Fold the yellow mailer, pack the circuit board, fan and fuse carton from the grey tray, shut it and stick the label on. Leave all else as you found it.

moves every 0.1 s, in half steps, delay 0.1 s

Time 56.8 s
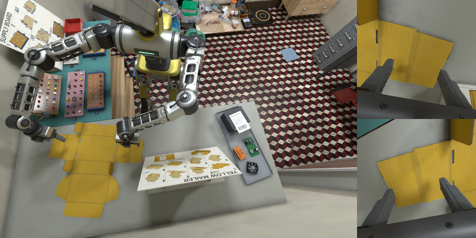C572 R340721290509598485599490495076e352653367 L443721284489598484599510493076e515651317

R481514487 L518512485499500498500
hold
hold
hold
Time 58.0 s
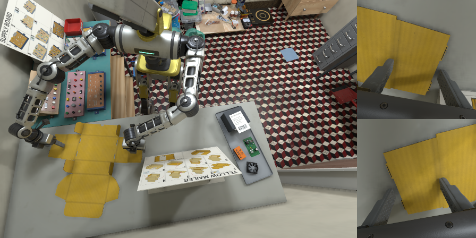C572 R334732286507599485600492495076e359662357 L448732279491598483599508492076e515657317

R520502499 L478502502
R517502499 L483502501
L490500501
R510494497 L490492501
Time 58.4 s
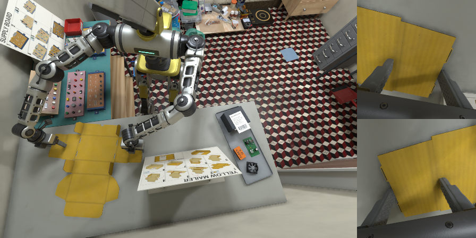C572 R335733286506599485600494495077e358661359 L446733279493598483600506493077e512657317

R512486498 L488486502
R512482498 L488480502
R513482497e499486498 L487478503
R515480496e499482498 L485478504
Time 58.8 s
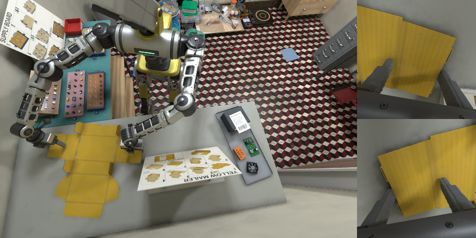C572 R336730286505599486600494495077e357660359 L446730279493598483600506493077e512656317

R516480497 L484478503
R519480497 L481478503
R522480498 L480478504
R523482496 L478478505
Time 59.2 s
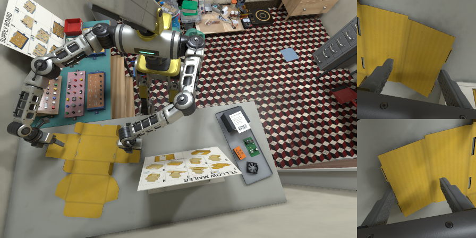C572 R337726286505599485600494495077e357656360 L444726279493598483600506493077e512655317

R524484498 L475480505
R526484497 L475484505
R524490498 L477490504
R506512498 L495510504
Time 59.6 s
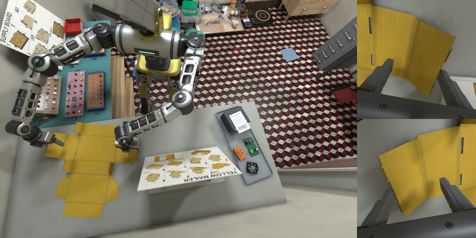C572 R340721286505599485600495495077e355653362 L442722279493598483600506493077e510653318

R483536499498500494500 L514532501498500504500
R476554496486500496500 L526552497485500504500e536510493
R479554494475498498500 L523554494474500506500e535502495
R486534496480500498500 L513534497481500505500
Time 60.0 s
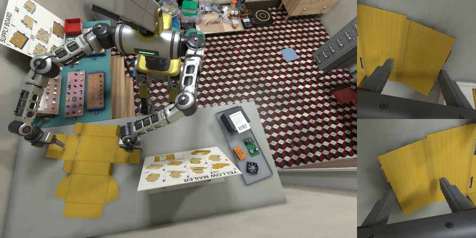C572 R336729285506598479600493496076e355657362 L446729278492597476599506492076e513654317

hold
R499500498
L500500500500500500500
hold
hold
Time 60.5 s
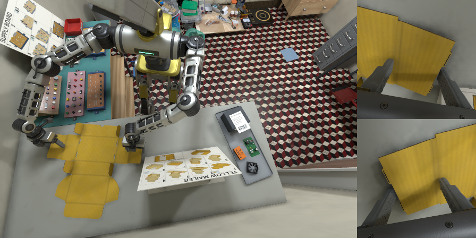C572 R334732285506596473600492496076e353659365 L447732278490595470599508492076e516654317

R506506500516500500500 L496506501514500498500
R511508501527500498500 L488506502527500498500
R514498498520498499500 L486496502523500499500
R511482501 L488484502
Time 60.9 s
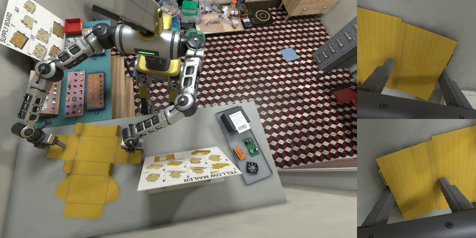C572 R335733285507599484600492495077e358661359 L446732278492598482600507493077e513657317

R516474500 L485474504
R517474499 L483472504
R522474498500500497500 L478472502
R526472497e494474505 L474472503
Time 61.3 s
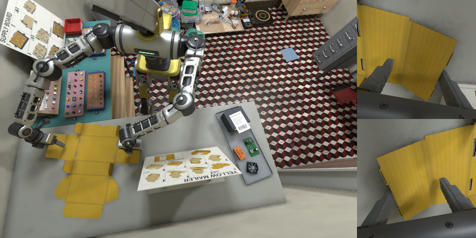C572 R337727285506599486600493495077e357658359 L444727278492598483600507493077e511655317

R533472496 L467470504
R540474495 L460472505
R549478496 L453476506
R551482496 L447482505500502503500
